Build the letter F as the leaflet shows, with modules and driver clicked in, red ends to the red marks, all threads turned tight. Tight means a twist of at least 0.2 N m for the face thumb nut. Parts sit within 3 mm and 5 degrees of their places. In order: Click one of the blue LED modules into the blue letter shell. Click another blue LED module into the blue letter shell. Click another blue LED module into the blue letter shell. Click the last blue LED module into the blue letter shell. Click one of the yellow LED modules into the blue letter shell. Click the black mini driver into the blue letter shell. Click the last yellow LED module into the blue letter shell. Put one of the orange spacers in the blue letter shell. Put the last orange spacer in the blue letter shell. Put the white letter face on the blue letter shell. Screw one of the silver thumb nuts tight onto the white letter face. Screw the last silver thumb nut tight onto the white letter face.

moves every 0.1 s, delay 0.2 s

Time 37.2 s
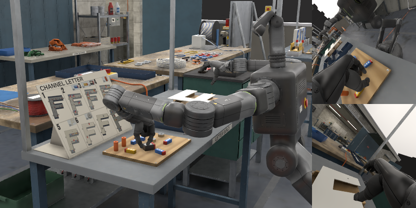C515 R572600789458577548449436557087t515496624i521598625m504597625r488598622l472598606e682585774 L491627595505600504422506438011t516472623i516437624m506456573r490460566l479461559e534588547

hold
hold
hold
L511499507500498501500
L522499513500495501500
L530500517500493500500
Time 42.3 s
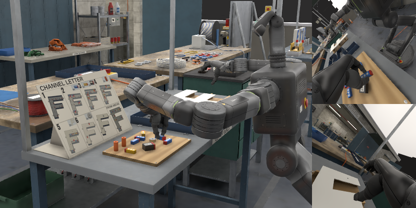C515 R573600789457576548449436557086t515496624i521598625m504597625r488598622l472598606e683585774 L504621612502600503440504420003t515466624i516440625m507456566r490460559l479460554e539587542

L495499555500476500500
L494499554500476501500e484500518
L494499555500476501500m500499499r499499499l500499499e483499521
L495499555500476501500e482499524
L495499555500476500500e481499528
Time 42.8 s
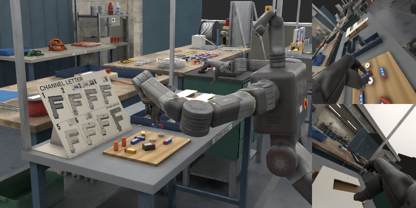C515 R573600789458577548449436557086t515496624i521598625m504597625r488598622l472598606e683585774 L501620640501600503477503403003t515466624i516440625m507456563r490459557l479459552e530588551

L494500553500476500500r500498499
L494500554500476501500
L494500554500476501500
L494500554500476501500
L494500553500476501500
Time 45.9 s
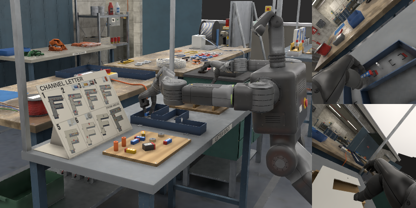C515 R573600789457577548449436558086t515496624i521598625m504597625r488598622l472598606e683585774 L491634725500600500587500451003t515466624i516440625m507455563r490457556l478458551e520587633

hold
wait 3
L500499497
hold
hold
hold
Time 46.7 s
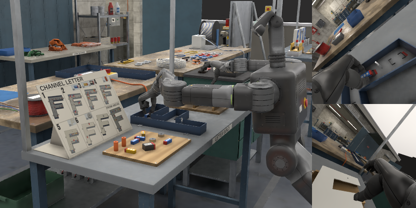C515 R573600790458577548449436558086t515496624i521598625m504597625r488598622l472598606e683585774 L491635724500600500587500451003t515466624i516440625m507455563r490457556l478458551e520588632

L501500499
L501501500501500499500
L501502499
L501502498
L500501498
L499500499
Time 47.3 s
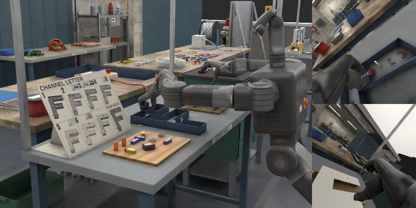C515 R573600790458577548449436558086t515496624i521598625m504597625r488598622l472598606e683585774 L492636724501600501587500451003t515466624i516440625m507455563r490457556l478458551e520589632

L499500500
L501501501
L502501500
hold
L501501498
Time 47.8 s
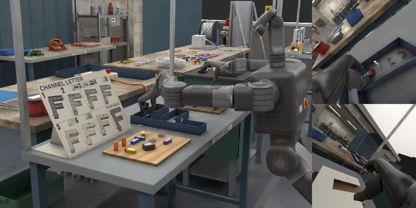C515 R573600789457577548449436557086t515496624i521598625m504597625r488598622l472598606e683585774 L492637725501600501587500452003t515466624i516440625m507455563r490457556l478458551e520589632

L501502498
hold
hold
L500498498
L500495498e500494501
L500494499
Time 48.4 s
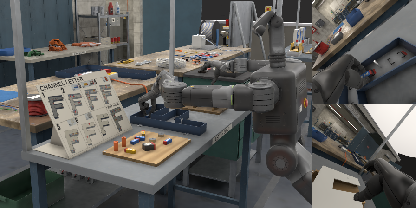C515 R573600789458577548449436558086t515496624i521598625m504597625r488598622l472598606e683585774 L492637725501600501587500451003t516465624i516440625m507455563r490457556l478458551e520589632

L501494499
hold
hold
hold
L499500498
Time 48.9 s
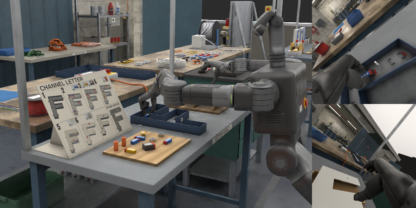C515 R573600789458577548449436558086t515496624i521598625m504597625r488598622l472598606e683585774 L492636725501600501587500451003t516466624i516440625m507455563r490457556l478458551e520587632

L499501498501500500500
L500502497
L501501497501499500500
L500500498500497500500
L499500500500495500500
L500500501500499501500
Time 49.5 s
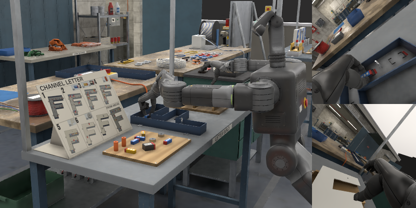C515 R573600789457577548449436558086t515496624i521598625m504597625r488598622l472598606e683585774 L491636724501600502588500452003t516466624i516440625m507455563r490457556l478458551e520588631

L501500500500504501500t502486496i502515495
L501500499500507500500
L501500498501506500500
L501500497501498500500
L501500497500492500500
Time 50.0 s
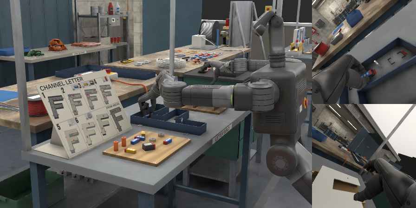C515 R573600789458577548449436558086t515496624i521598625m504597625r488598622l472598606e683585774 L491637725500600502586501449003t516466624i516440625m507455563r490457556l478458551e520589631

L499500498500498500500
L498500499500506500500
L499500500500502499500
L500500501500494500500
L502501500500498500500
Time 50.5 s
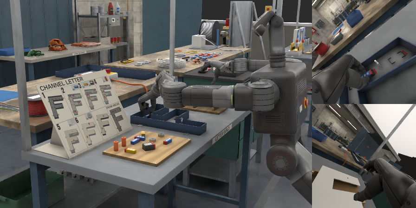C515 R573600789457577548449436557086t515496624i521598625m504597625r488598622l472598606e683585774 L491637724501600502587501450003t516466625i516441625m507455563r490457556l478458551e520589631

L503501499500506500500
L501501498500505500500
L500502498500499500500
L500502498500497500500
hold
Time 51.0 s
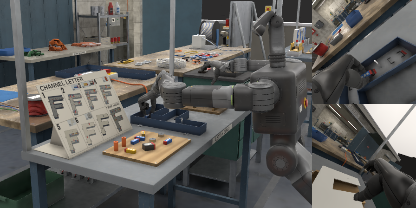C515 R573600789457577548449436557086t515496624i521598625m504597625r488598622l472598606e683585774 L491637725500600502586501450003t516466625i516441625m507455563r490457556l478458551e520589631

hold
hold
L500506498t502476491i504522491m500500501r500500501l500500501
L500511498t504465483i507532483e500502501
L500515498t504465482i507533482
L500518498t504464482l500500499
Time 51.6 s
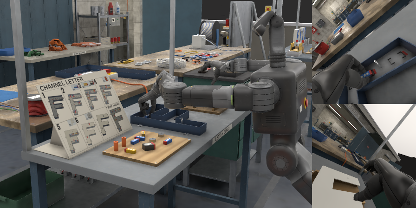C515 R573600789457577548449436557086t515496624i521598625m504597625r488598622l472598606e683585774 L491637725500600503587501451003t516466624i516441625m507455563r490457556l478458551e520590632

L500520498i507534482m500500499r500500499
L500521498t504465483
hold
L499520498
L499514498
L499507498
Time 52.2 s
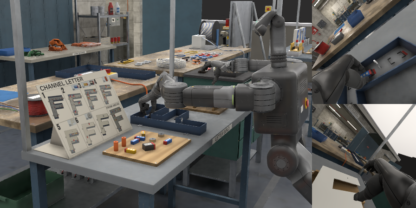C515 R574600789457576548450435557086t515496624i521598625m504597625r488598622l472598606e682585774 L491638725499600504587503452002t516465624i516441625m507455563r490457556l478458551e520590632

L500501498
L500497498
L500497498
hold
hold
